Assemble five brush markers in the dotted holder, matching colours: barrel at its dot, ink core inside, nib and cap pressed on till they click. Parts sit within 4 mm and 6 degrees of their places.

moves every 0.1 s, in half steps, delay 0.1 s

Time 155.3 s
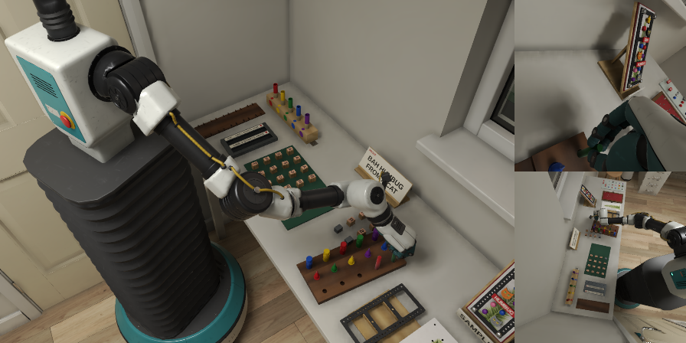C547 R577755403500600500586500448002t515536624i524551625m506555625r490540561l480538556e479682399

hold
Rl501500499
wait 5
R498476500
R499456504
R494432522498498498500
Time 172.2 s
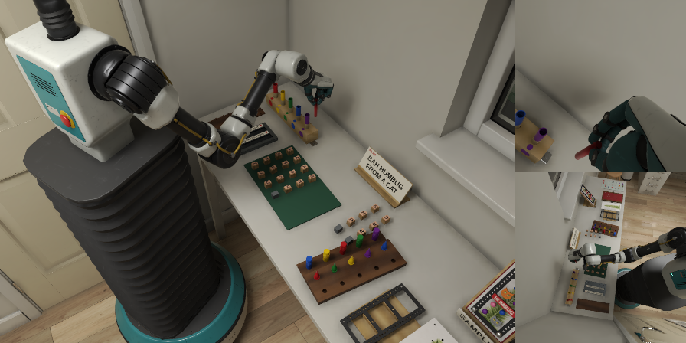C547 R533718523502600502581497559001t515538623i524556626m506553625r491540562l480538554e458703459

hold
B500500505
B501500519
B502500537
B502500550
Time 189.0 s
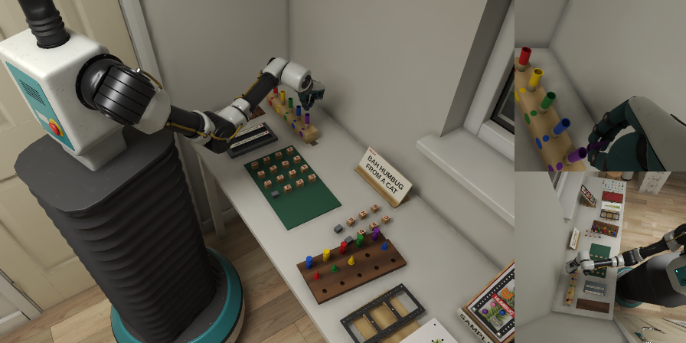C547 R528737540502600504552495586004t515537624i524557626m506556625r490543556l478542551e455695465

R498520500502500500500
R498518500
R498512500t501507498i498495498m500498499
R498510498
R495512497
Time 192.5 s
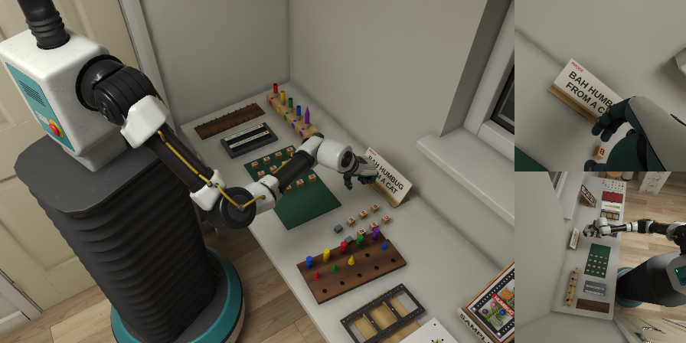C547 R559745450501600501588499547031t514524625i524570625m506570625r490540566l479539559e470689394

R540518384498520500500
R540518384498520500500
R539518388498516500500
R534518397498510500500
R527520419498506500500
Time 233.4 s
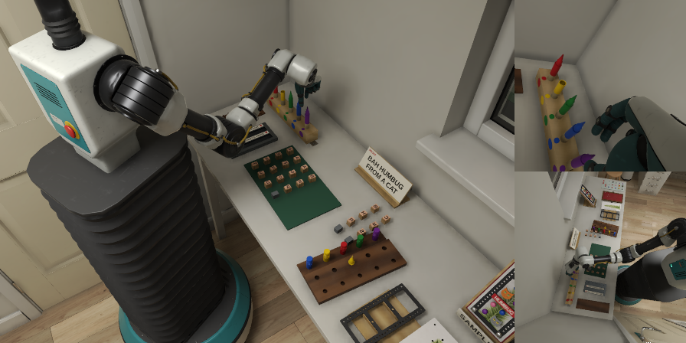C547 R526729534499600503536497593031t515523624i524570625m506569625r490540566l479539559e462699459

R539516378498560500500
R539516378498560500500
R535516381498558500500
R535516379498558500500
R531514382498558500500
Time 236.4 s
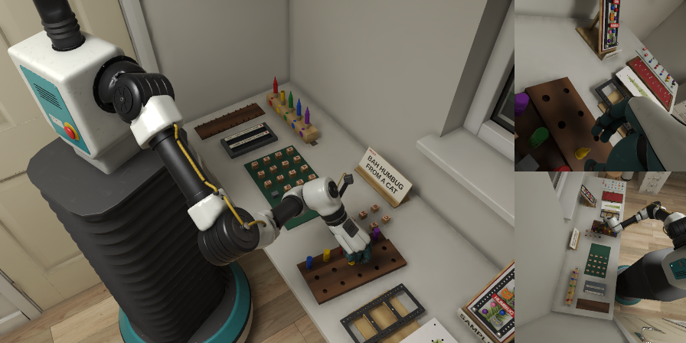C547 R547757403500600500575500434024t515527624i524566625m506566625r490540566l478539560e470679370

R501546504t500504500i500495500m500495500
R499536504t500504500i500495500m500495500
Rt500504500i500495500m500495500
R498502502t500504500i499495500m500495500
Rt500504500i499495500m500495500
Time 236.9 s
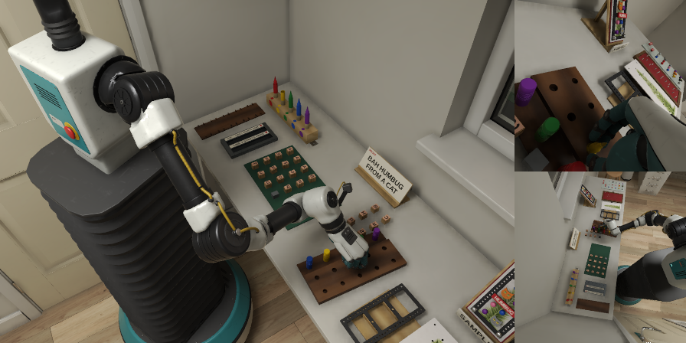C547 R547765403500600500575500434010t515533624i524558626m506558626r490540566l478539560e466687376

Rt500504500i500494500m500494500
Rt500501500i500494500m500497500
Rt500504499i500498499m500498498r500500499
Rt501509497i499498498m500496497r500500497l501500498
Rt501511497i499497498m500495497
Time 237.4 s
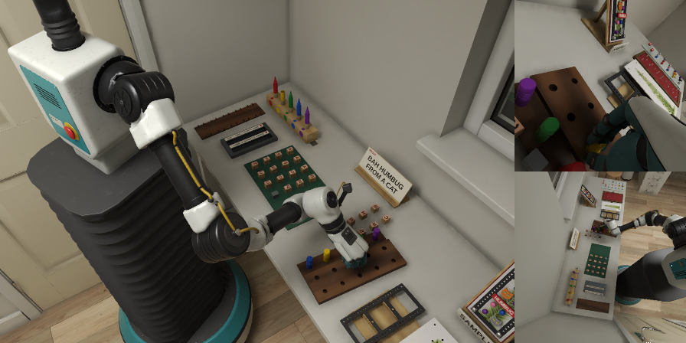C547 R547765403500600500575500434006t515535624i524556626m506556626r490540565l478539559e465687376

Rt501508498i499497499m499495498r500500497l501500497
Rt501507498r500500497
R500496502i499496498l501500497
Rr500500497
R500488502l500500498
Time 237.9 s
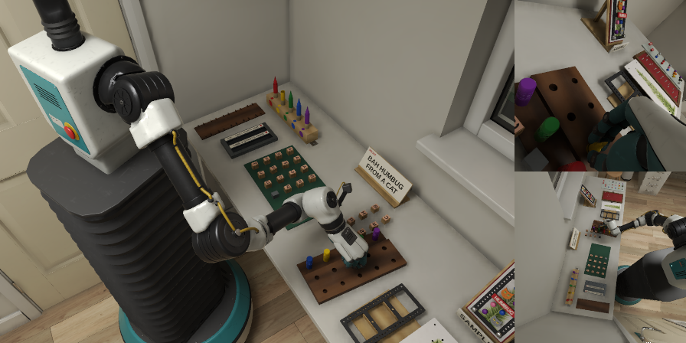C547 R547765403500600500575500434005t515536624i524556625m506555625r490540560l479539555e466687376

R498472502t501507498i499495499r500501497l500500498
R496450513500496500500l500501498
R494430532500490500500r500501498
R490426561500478500500
R485436589500464500500t500508497r500501499l500501499
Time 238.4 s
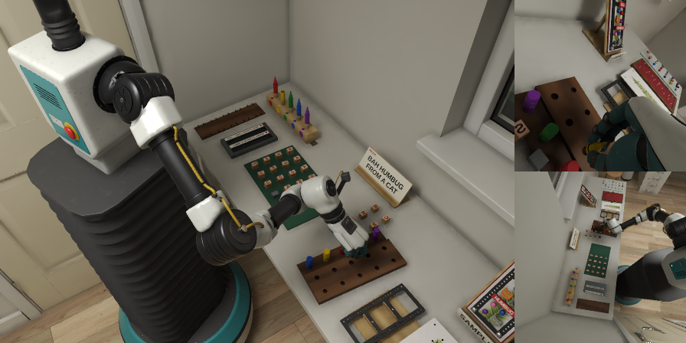C547 R546752409500600500580500440005t515536624i524556626m506555625r490541558l479540553e471677370

R482448606500454500500
R482456614502448500500
R482462614502448500500t501507498r500501499
R483466609500450498500
R484468603500452498500
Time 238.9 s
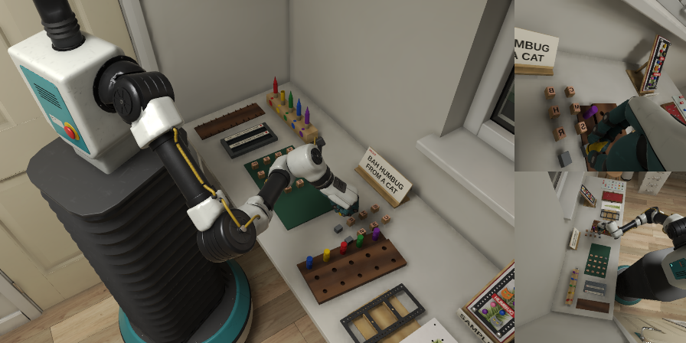C547 R542742436501600500598499479005t515536624i524556626m506555625r490542557l478541552e468687377

R483468599500454500500t501509498i498494498m500496498r499501499l500501499
R485468597502454500500t501507498i499495498
R484468595502456500500
R483468597500456500500
R483468597500458500500
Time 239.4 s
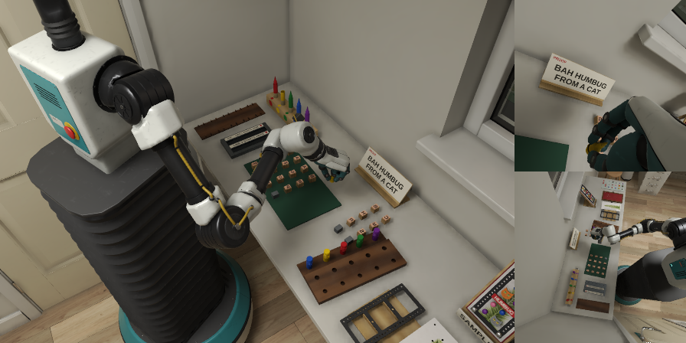C547 R538734461501600501598499519005t515535624i524555625m506555625r489543556l478542551e464699393

R484472595500464498500
R485476589500474498500
R486486572500486500500
R491498547502494500500
R495506524
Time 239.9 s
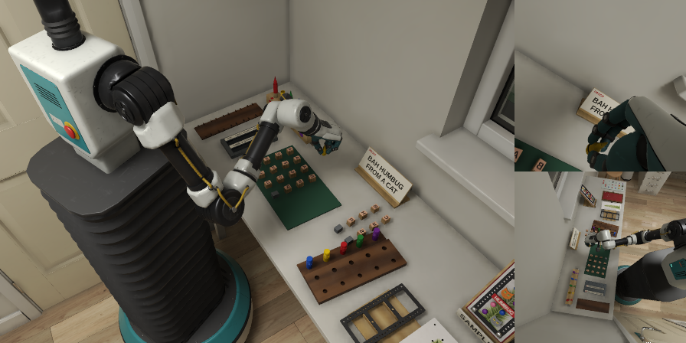C547 R535730481501600501592499538005t515535624i524555625m506555625r489543556l478542551e460707415

hold
hold
hold
Rt500508498i498495498m501497499
R498498502
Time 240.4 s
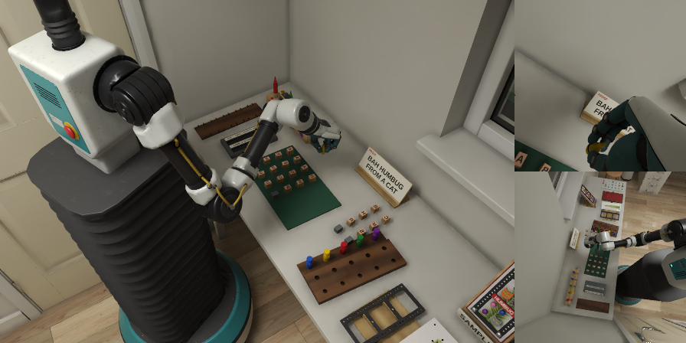C547 R535731481501600502592498538005t515535624i524555625m506555625r489543556l478542551e459708416

hold
B501504503
B503515511
R496496503498500500500 B504527520
B504530522
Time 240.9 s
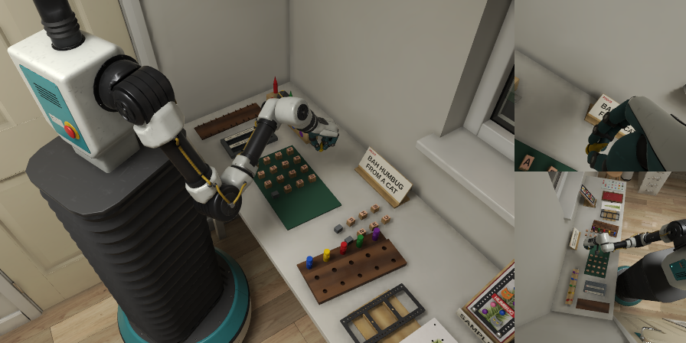C547 R531731489501600502591499541005t515535624i523555625m507555625r489543556l478542551e456708423

B504522516
hold
hold
hold
hold
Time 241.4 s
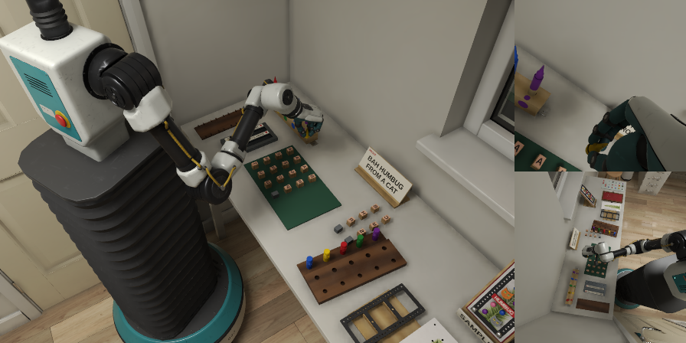C547 R526731498501600501590499543005t515535624i523555625m507555625r489543556l478542551e454707428

R493494505
hold
hold
hold
hold
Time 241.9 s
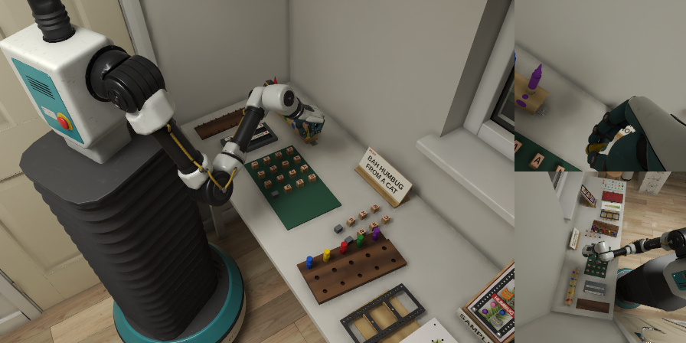C547 R525730499501600501590499544005t515535624i523555625m507555625r489543556l478542551e453708429

Rt502508498
hold
R494496511
R490496531500498500500
R487496556500490500500
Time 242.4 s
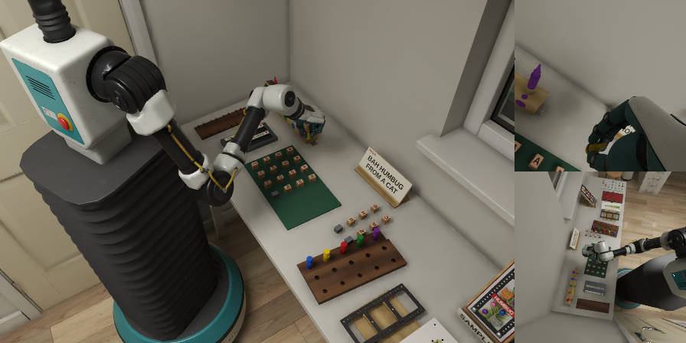C547 R525731501501600501590499544005t515535624i524556625m507555625r489543556l478542551e452708432

R480498582500478498500
R476498603500462498500
R474498615500450498500
R473496618500442500500t500509497
R471496622502438500500t501510497
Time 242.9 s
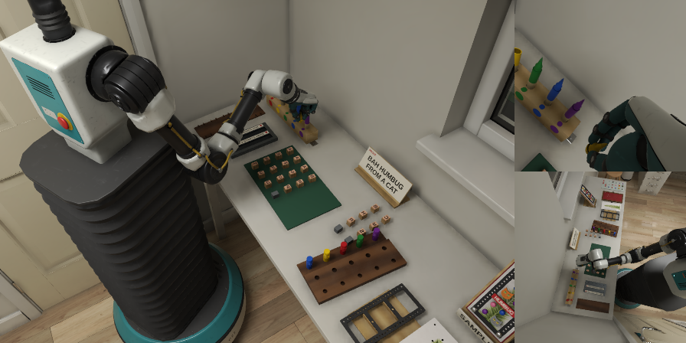C547 R519731526501600501569499572005t515535624i524556625m507555625r489543556l478542551e449707455

R471496620502438500500t501511496i499494498m499496498
R470496622502438500500t501512496m499495498
R471496620502438500500
R471496618502440498500t501511497i498493498
R473498611502448498500
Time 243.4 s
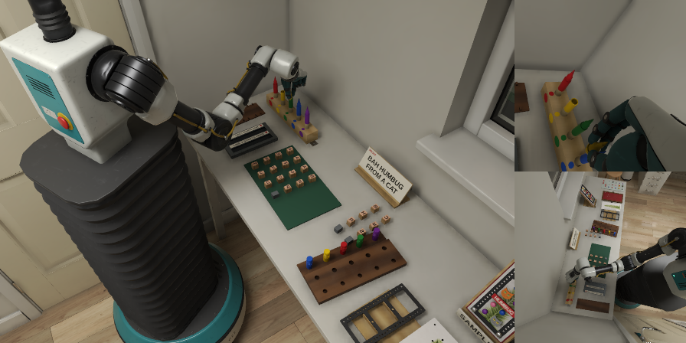C547 R512731560501600502517498598004t515536624i524556626m506555625r489543556l478542551e454696478

R475500601502462500500
R480504582502476500500
R484512552502488500500
R491514526
R496506509t500509497m500496498
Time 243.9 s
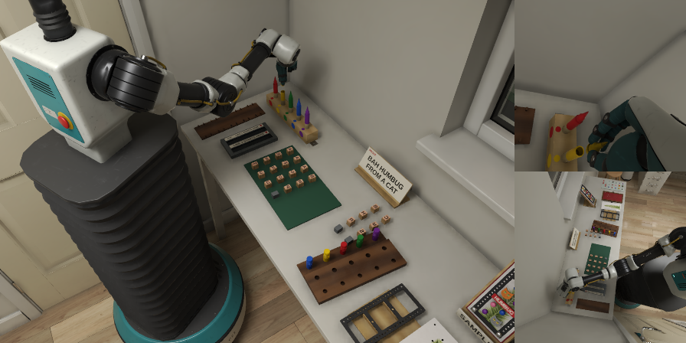C547 R508734576500600502501498600004t515536624i523556626m506555625r489543556l478542551e457682491

Rt500507498i499494498m500497499
hold
hold
R496508499502500498500i499495498
R496518499504500497500
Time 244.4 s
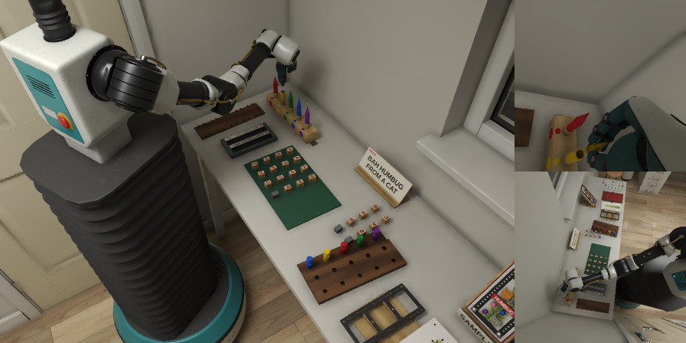C547 R508735576501600503501496600005t515535624i524556626m506555626r489543556l478542551e457682492

R496526499504500497500
R498524498504500497500
R498522498
R498518498
R496510501
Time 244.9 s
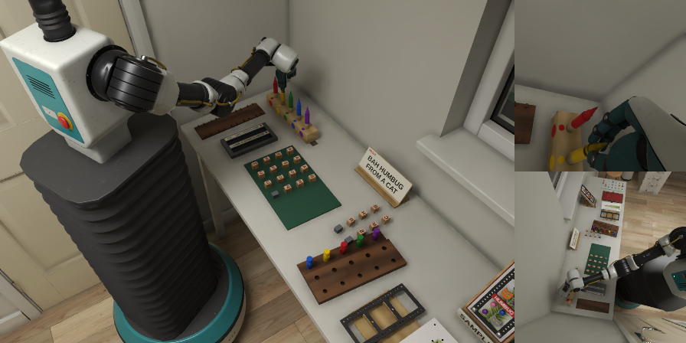C547 R508741576502600505501495600005t515535624i524556626m506555626r489543556l478542551e457683491

R496508499
R495512497
R495516495
R495516495
Rt500510497i499494498
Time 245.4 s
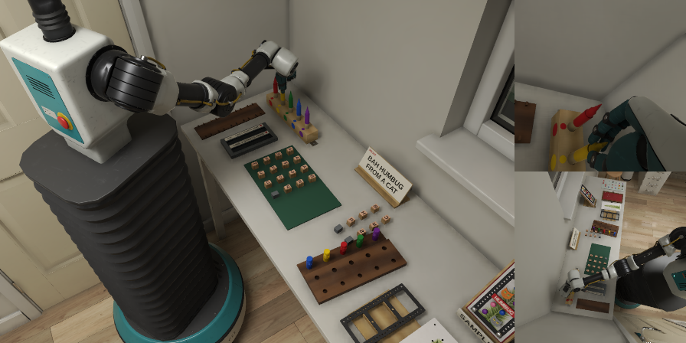C547 R508743576503600506501494600005t515535624i524555625m506554625r489543556l478542551e457683491

Rt500511497m500497499
Rt500512496m500496498
hold
R495508495t500506499i499497499m500498500
R495500497t500499500i500499500m500500501
R496496499t500497500i500502500m500502500
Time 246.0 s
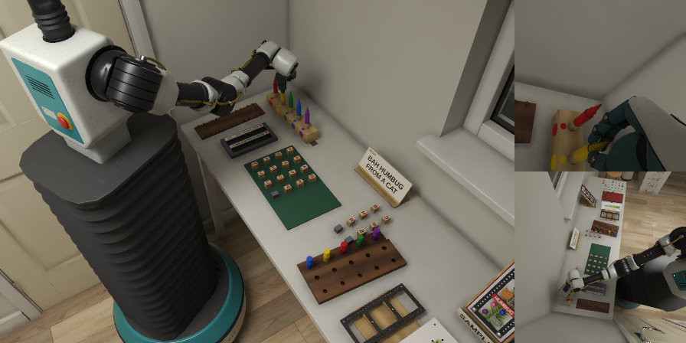C547 R508743576503600506501494600005t515535625i524556626m506555625r489543556l478542551e457683491

R496494501t500496500i500504500m500505500
R496486501t500490500i501512500m500513500r500499502l500499501
R496470499t500488500i499516499m500517500r501497503l501498505
R498454488t500492500i499511500m500512500r500498506l500499503
R500442471500498500500i499505500m500505500r500499504l501498505
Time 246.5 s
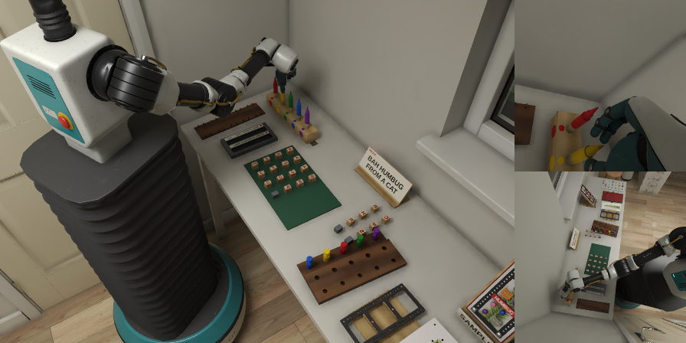C547 R508738576502600505501495600033t515523624i524571625m507571625r490540559l478540554e456684490

R507448444500494500500l501499504
R509470414500490500500r500500502
R513494391498484500500r500500502
R514508379498476500500r500500502l500500502
R516512374498468500500r500500502
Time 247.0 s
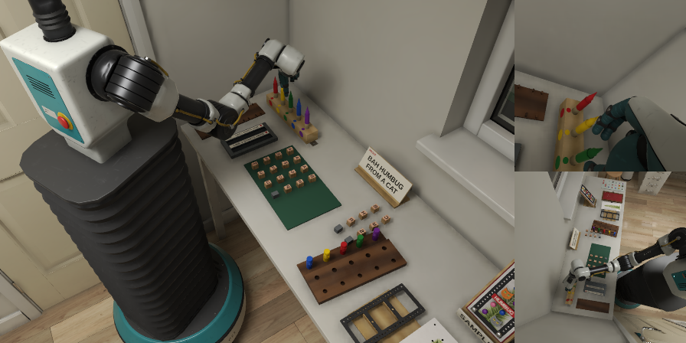C547 R511732554502600505490495599034t515522625i524572626m507572625r490540564l479539559e459696473

R516514374498462500500r500500502
R516514374498458500500r500500502
R514516377498458500500
R514514377498458500500
R516514374498460500500
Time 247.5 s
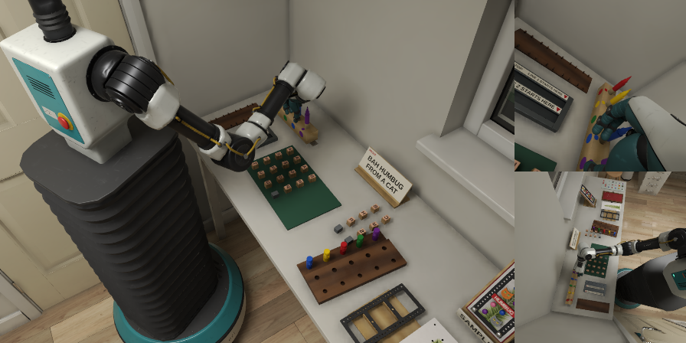C547 R515737522501600505457496590034t515522625i524572626m507572625r490540566l478539560e470699446

R518514374498460500500
R516514374498460500500
R514514377498460500500
R514514377498460500500
R516514376498458500500
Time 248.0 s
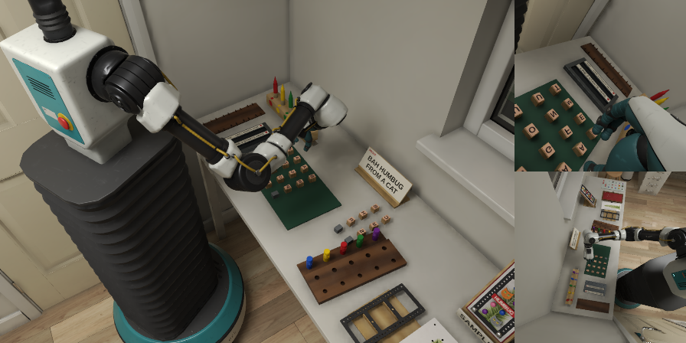C547 R519741490500600504428498569034t515522625i524572626m507572625r490540566l478539560e480691422

R516514376498458500500
R514512379498460498500
R514512377498460498500
R514514377498460500500
R516514376498460500500
